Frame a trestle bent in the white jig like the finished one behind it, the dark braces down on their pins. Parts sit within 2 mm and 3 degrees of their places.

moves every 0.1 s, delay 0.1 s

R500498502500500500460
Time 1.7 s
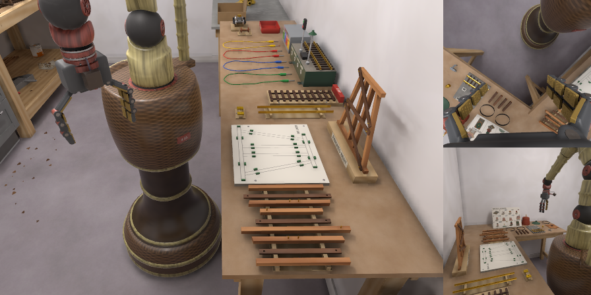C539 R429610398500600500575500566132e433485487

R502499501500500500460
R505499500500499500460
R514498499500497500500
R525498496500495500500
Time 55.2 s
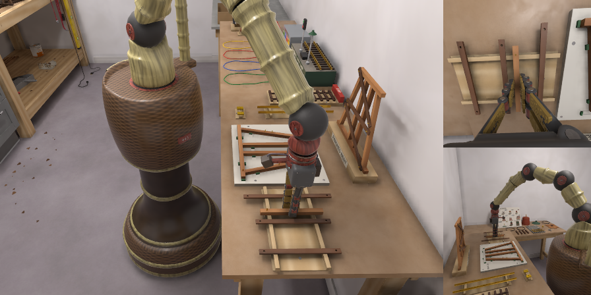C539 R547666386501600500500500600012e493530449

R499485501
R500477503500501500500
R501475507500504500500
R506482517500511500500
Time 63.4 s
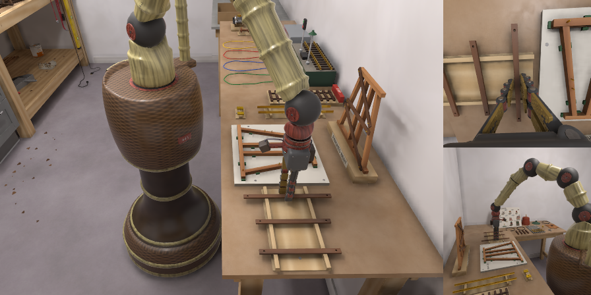C539 R547667401501600500500500600016e493524457

hold
hold
hold
hold
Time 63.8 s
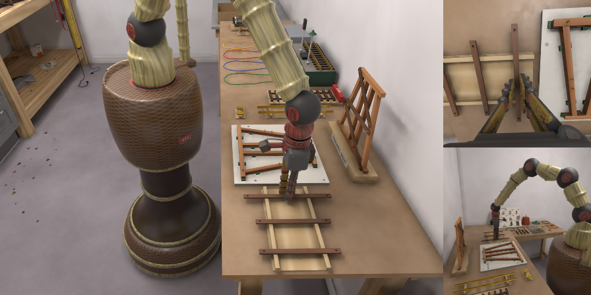C539 R547667401501600500500500600012e493524457

hold
hold
R499493500
R499486501500499500500
R498477503500498500500
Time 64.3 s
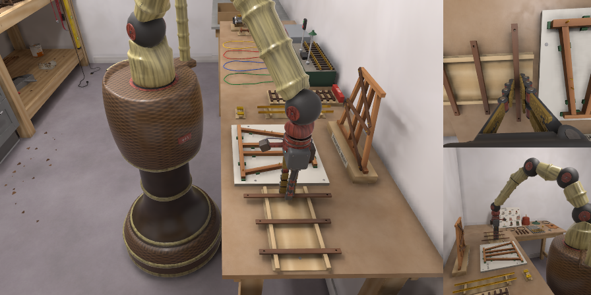C539 R547665401501600500500500600012e493524457

R495474508500495500500
R491481519500488500500
R486492531500481500500
R482498540500475500500
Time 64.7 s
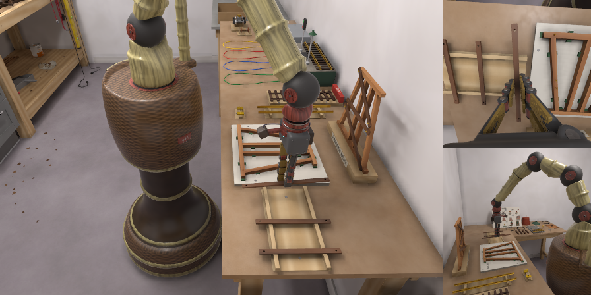C539 R544657407501600499486501599012e489517462

R481498545500470500500
R480499548501469501500
R480499548501469501500
R480500547501469500500
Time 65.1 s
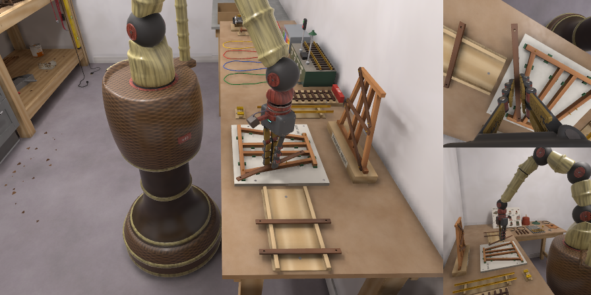C539 R537657427501600499445501584012e485509472

R480502546501470500500
R481505543501472500500
R484507537500476500500
R489505524500484500500
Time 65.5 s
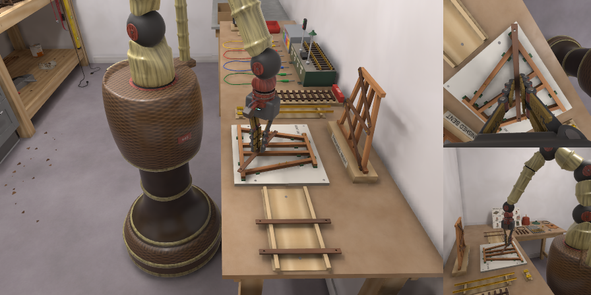C539 R529659447501600499415501552012e481504482

R493502513501492500500
R497500504501497500500
R499500501
R499499500
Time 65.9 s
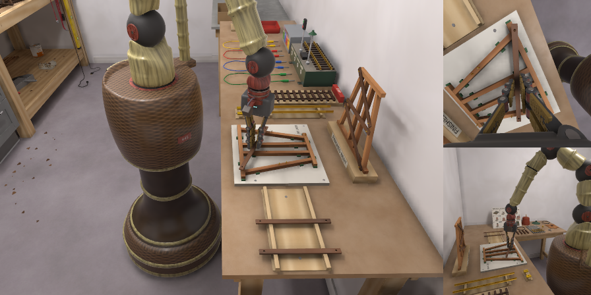C539 R527661452501600500409501542012e480503485

hold
hold
R499499501500499500500
R500500502500498500500
R499501502
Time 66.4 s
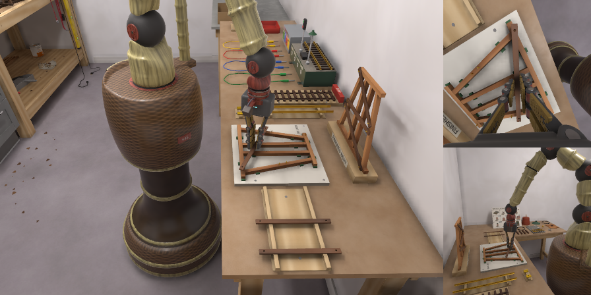C539 R527661452501600500409501541012e480503485

R499502501
R498503500
R499504500
R499504500
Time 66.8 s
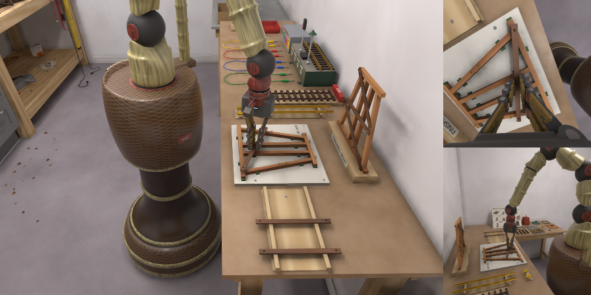C539 R528662452501600500408501540012e481504485

R498503500
hold
hold
hold
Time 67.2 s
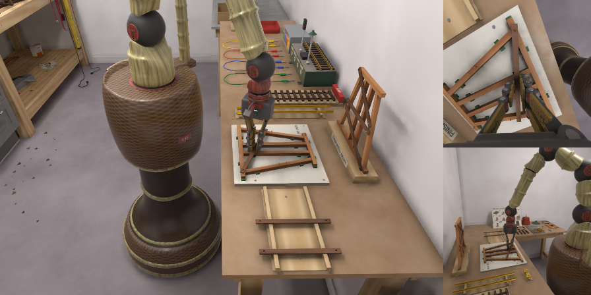C539 R528664452501600500408501540012e482505484

hold
R499499500500500500510
R499499500500500500505
hold
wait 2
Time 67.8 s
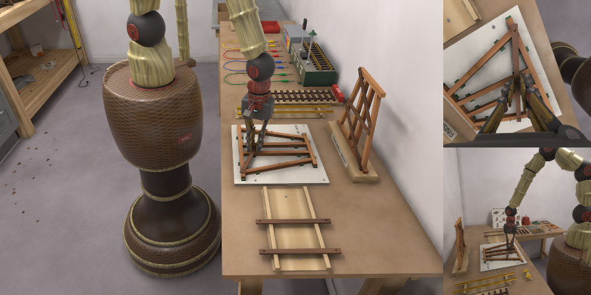C539 R528664452501600500409501540018e482505484

hold
hold
hold
R499492500
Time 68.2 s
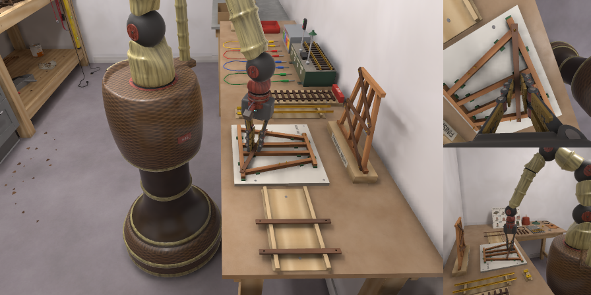C539 R527664452501600500409501540017e482505484

R499485499500501500500
R501480492500504500500
R504481482500508500500
R509487467500514500500
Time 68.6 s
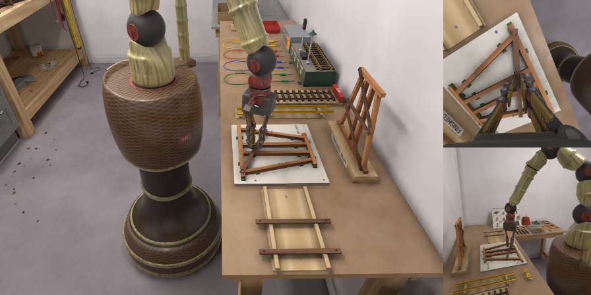C539 R528658450501600500410501544017e480503485

R511495455500520500500
R513499449500523500500
R514499447500524500500
R514498448499524500500
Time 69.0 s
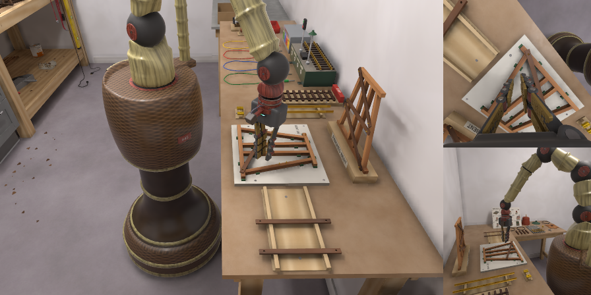C539 R534657430500600501427500569017e482506477

R513498448499524500500
R513498448499524499500
R514498447499524499500
R514499447499524500500
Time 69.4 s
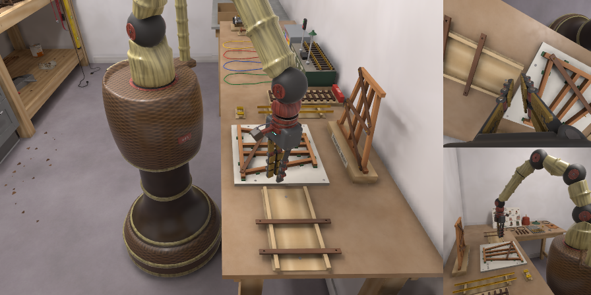C539 R540657407501600501457500590017e486514464

R514501448499524500500
R512505453499522499500
R510506459499519499500
R506504473499512499500
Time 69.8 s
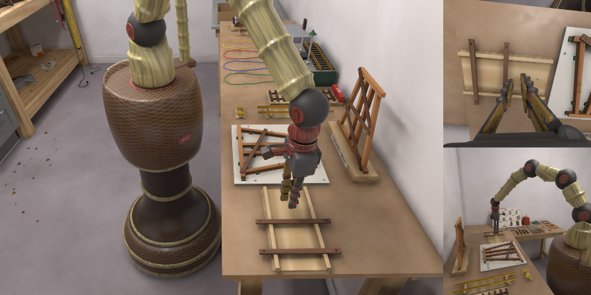C539 R546659385500600501490499600017e490525452

R503501486499506499500
R500500496
R499500500499501500500
hold
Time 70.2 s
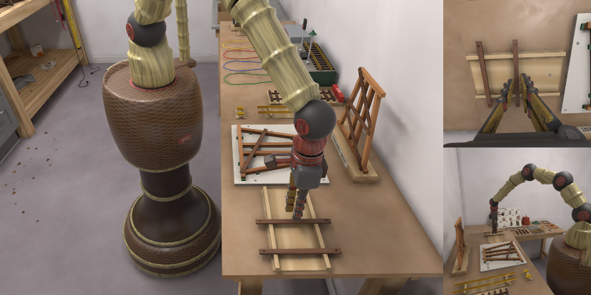C539 R547660379501600500499500600017e492530447

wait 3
R499498501
hold
R499498502
hold
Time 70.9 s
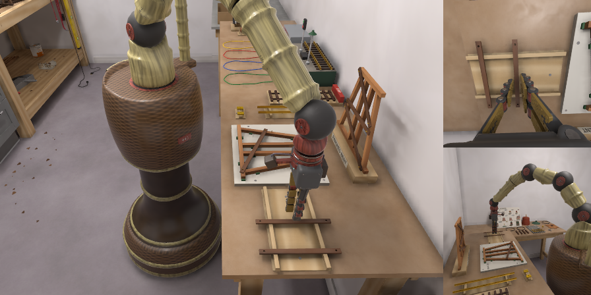C539 R547660379501600500500500600017e492530447

R499498501
hold
R499498500
R499499500
R498502499
R497507499
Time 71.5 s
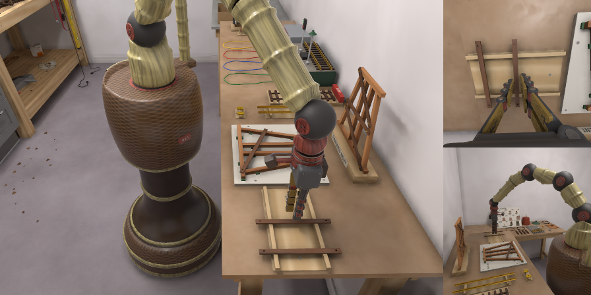C539 R547660379501600500500500600017e492530448

R497510500
R498511500
R499509500
R499506501
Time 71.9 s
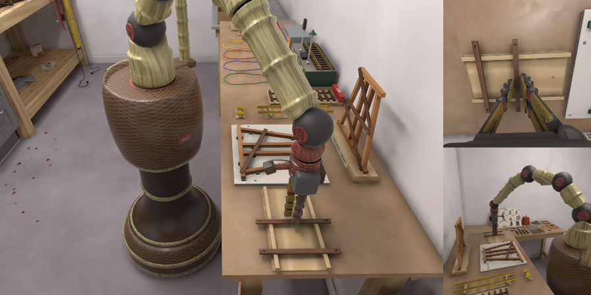C539 R547665379501600500500500600017e492533446

R499502501
hold
hold
R499498500500500500483
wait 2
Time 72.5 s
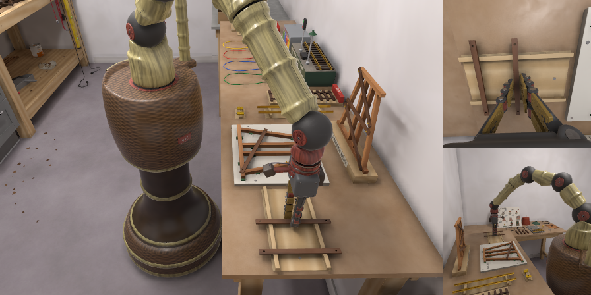C539 R547667379501600500500500600017e493534446

hold
hold
hold
hold
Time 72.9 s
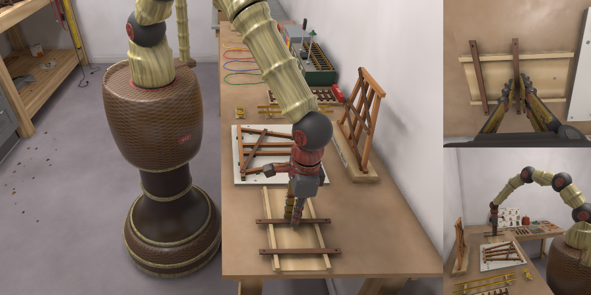C539 R547667379500600500500500600013e493534446

hold
hold
hold
R499492501
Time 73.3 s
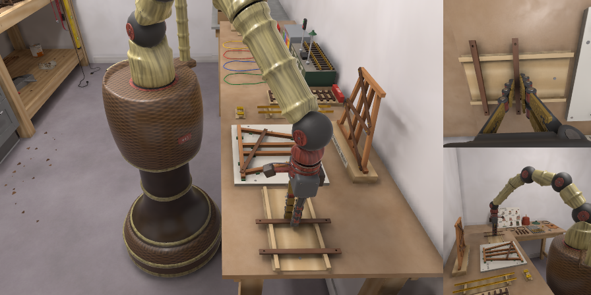C539 R547667379500600500500500600012e493534446

R499485501
R499477503500501500500
R498475508500504500500
R498481519500511500500
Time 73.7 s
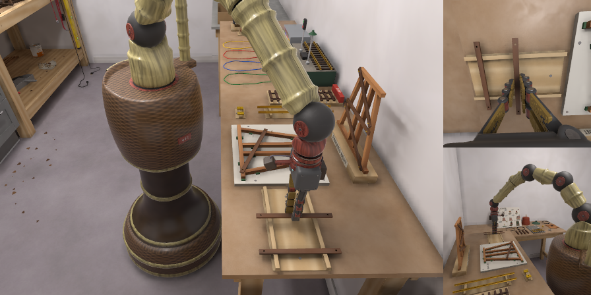C539 R547660380501600499501501600012e492531447

R497492532501518500500
R498498543501525500500
R498498549500529500500
R497498552500530500500
